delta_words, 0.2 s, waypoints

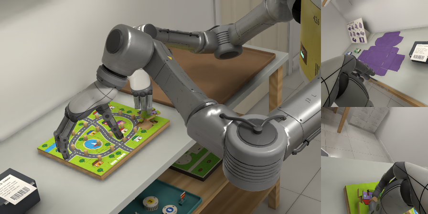R -131 907 1476, -1 100 -1, 15 -1 -99, 0, tips 18 39 122, 19 63 124, 7 47 74, -11 45 66. L -216 653 961, 1 100 0, 94 -1 35, 104, tips 9 10 133, 25 -112 135, 6 -113 135, -11 -113 131. Base. Camera 1764, -5 52 85, 100 10 0

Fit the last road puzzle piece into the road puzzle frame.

R left 8 down 8 near 15 ccw 11t500503499i501496498m500500501r500500501 L right 0 B500500500
